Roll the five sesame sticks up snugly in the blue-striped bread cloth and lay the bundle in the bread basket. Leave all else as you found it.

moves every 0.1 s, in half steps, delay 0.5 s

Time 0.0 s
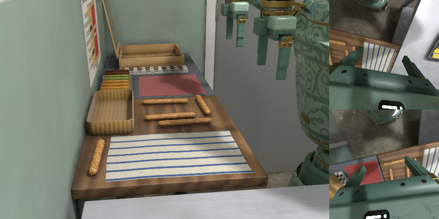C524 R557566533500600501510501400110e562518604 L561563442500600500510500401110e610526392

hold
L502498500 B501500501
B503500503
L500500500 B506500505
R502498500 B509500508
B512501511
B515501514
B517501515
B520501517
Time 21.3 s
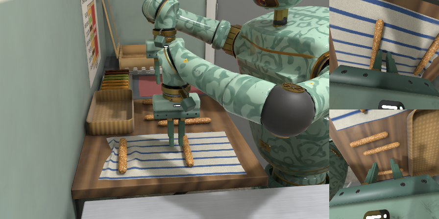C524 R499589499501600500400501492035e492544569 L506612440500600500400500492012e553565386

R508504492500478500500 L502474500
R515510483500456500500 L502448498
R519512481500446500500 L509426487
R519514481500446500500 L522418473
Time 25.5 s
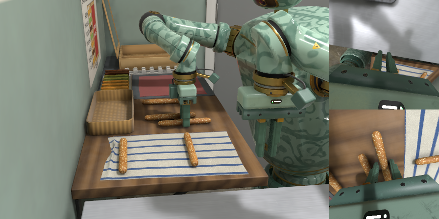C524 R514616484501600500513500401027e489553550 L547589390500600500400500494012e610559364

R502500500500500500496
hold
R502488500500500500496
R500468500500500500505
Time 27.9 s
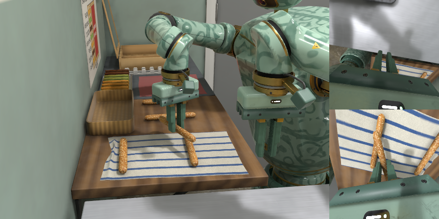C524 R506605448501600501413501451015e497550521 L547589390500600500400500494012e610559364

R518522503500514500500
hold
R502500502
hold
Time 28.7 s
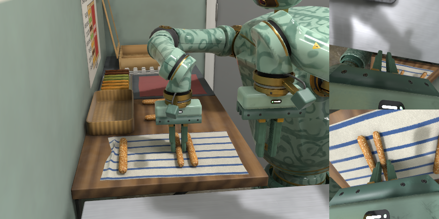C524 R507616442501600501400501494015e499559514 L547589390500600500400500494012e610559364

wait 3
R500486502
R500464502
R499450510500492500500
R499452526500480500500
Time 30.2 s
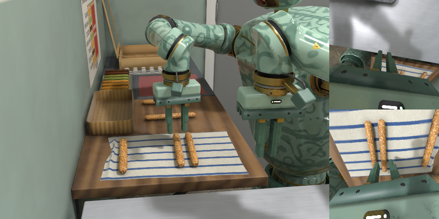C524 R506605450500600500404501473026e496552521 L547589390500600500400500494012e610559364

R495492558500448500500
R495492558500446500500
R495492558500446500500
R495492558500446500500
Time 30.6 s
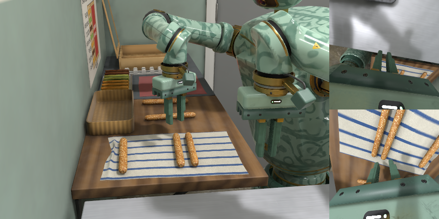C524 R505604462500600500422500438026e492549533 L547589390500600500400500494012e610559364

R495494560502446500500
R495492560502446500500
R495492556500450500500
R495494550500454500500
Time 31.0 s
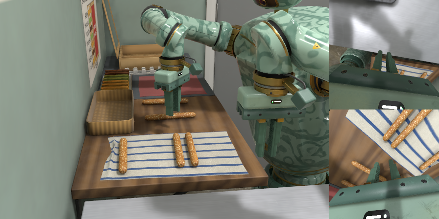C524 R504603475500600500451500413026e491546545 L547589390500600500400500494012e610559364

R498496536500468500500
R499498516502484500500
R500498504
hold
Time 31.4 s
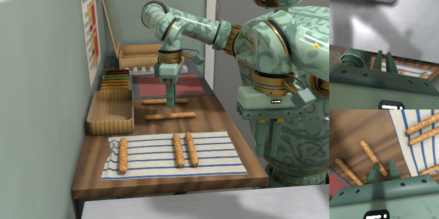C524 R503601487501600500489500401026e491544558 L547589390500600500400500494012e610559364

hold
R502520502500500500508
R502542504500498500500
R502556504
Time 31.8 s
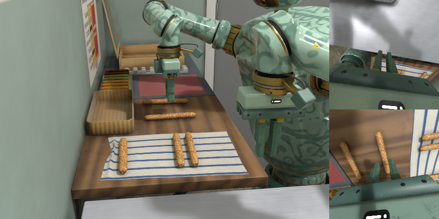C524 R503600495501600500513500401026e492544565 L547589390500600500400500494012e610559364

R502556504
R502550502
R502538502
R502522500
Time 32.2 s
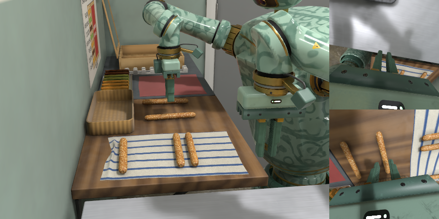C524 R503602495501600501513501401026e492544565 L547589390500600500400500494012e610559364

hold
hold
hold
R500498502500498500496
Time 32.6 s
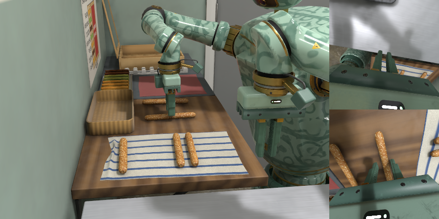C524 R503613495501600501514501401034e490551565 L547589390500600500400500494012e610559364

hold
R502498502500500500496
R502498500
R500498500498500502496
R500500500
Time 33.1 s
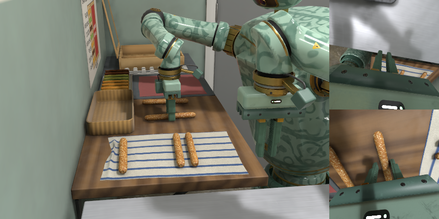C524 R503616495501600501514501401034e489552565 L547589390500600500400500494012e610559364

R502500500500500500496
hold
R500500500500500500496
hold
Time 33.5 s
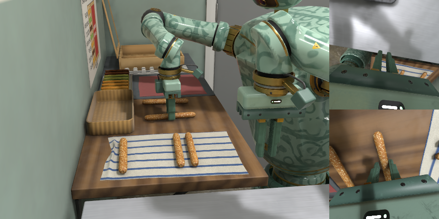C524 R503616495501600501514501401026e489552565 L547589390500600500400500494012e610559364

R500486502500500500496
R502462502500500500505
R502436496
R501420490500500500505
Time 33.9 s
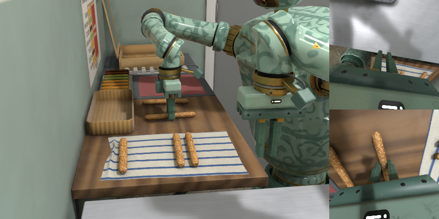C524 R503616495500600500515500401020e489552565 L547589390500600500400500494012e610559364

R499426474500512500500
R495452450502534500500
R494478432502548500500
R492492424500554500500
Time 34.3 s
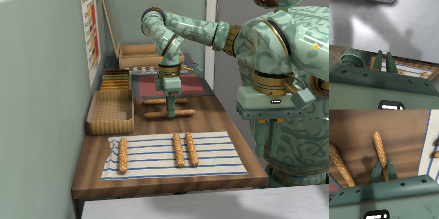C524 R503613495500600500515500401017e490550565 L547589390501600500400500494012e610559364

R492498424498558500500
R494500424498558500500
R494502422498556500500
R492500422498556502500e510514427
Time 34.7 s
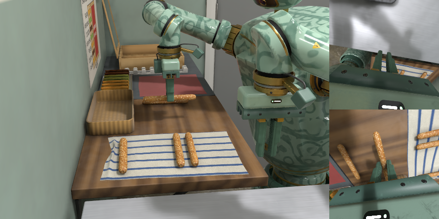C524 R502599490500600501504501400016e492543560 L547589390500600500400500494012e610559364

R492500424498556502500
R492500424500558502500
R494502422500558500500
R494506424498558500500
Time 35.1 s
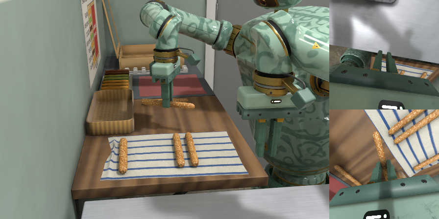C524 R501598474501600501464501407015e492543544 L547589390500600500400500494012e610559364

R492520434498556502500
R493540450498556502500
R496556468498554502500
R499564486498552500500
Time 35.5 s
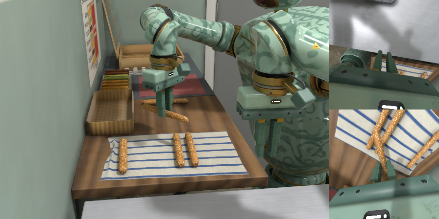C524 R499598458501600501430501429015e495545529 L547589390501600500400500494012e610559364

R506558498500542500500
R514546503500526500500
R516528503500512500500
hold
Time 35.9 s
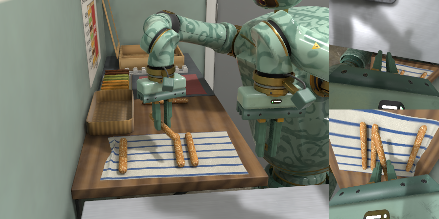C524 R497602444501600501407501463015e500549515 L547589390500600500400500494012e610559364

R502502502
hold
hold
R502498500
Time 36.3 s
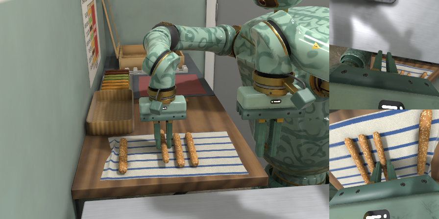C524 R498614442501600501400501492015e499557514 L547589390500600500400500494012e610559364

R502498500500500500511
hold
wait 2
R500494502
R500478502
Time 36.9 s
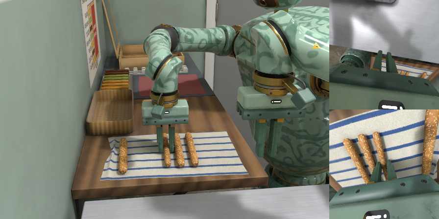C524 R499616442501600501400501494015e499558514 L547589390500600500400500494012e610559364

R500458506500498500500
R502450530500488502500
R501452558500474500500
R499468580500460500500e466484578
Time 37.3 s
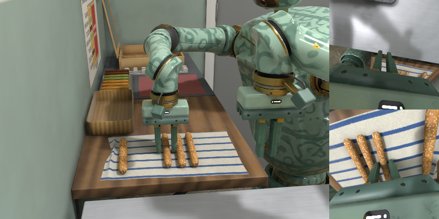C524 R499616442501600501400501494026e499558514 L547589390500600500400500494012e610559364

R497484592500452500500e465492590
R500492598500448500500
R500494600502446500500
R500494600502446500500
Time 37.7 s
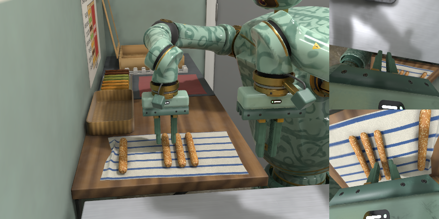C524 R499609445500600501400500490026e498554516 L547589389500600500400500494012e610559364

R500494600502448500500
R500492600502446498500
R500492600502446498500
R500492600502448500500
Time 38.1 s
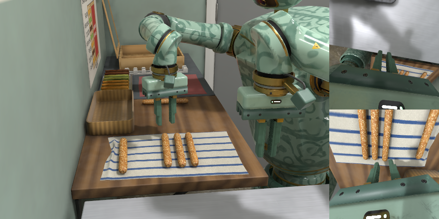C524 R499604463500600500409500460026e492550534 L547589390500600500400500494012e610559364

R500494600500448500500
R500494600500446500500
R500494600502446500500
R498492600502448500500
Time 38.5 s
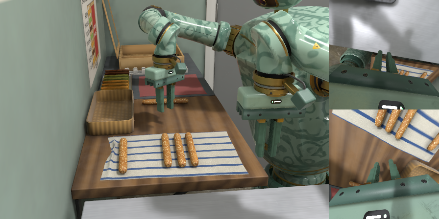C524 R499603483500600500430500428026e490548554 L547589390500600500400500494012e610559364

R499492594502450500500
R501496580502458500500
R499496558502468500500
R500498532
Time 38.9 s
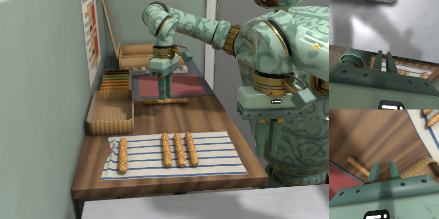C524 R499602503500600499462499407026e493547575 L547589390500600500400500494012e610559364

R501500512502494500500
hold
hold
R502520502500500500508
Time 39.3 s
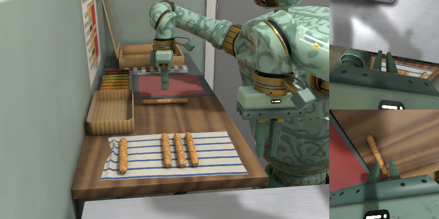C524 R499600522500600500496500400026e501548594 L547589390500600500400500494012e610559364

R502542504
R502556504500498500500
R502556502
R502548502
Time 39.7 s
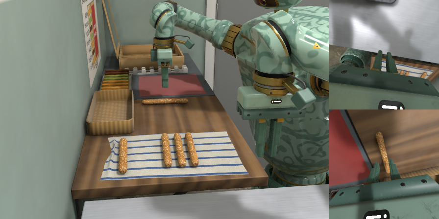C524 R499600526501600500504500400026e503549598 L547589390500600500400500494012e610559364

R502538502
R502522500
hold
hold
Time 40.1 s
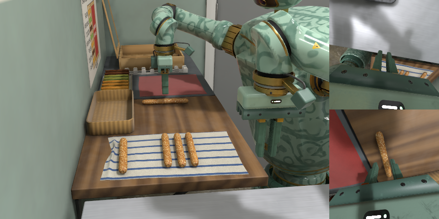C524 R499608527501600501504500400034e503552598 L547589390500600500400500494012e610559364

hold
R500498502500500500496
hold
R502500500500500500496
